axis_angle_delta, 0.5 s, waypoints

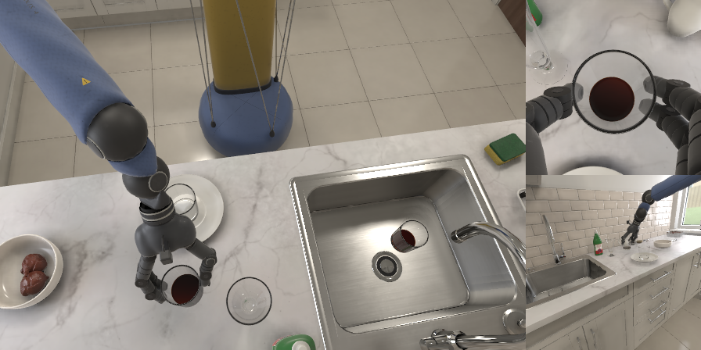R 1073 -284 1018, 57 4 -82, 7 -100 0, 68, tips 0 -47 177, 15 44 178, -15 44 178. Camera 1202 -159 1772, -42 10 -90, 17 99 3

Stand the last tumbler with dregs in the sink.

position: 0.0 0.6 1.7; rotation: -0.25 0.97 -0.01 0.2; gripper: 5.3; thumb: 0.0 2.1 -0.4; index: 0.0 -1.6 -0.3; middle: 0.0 -1.7 -0.3
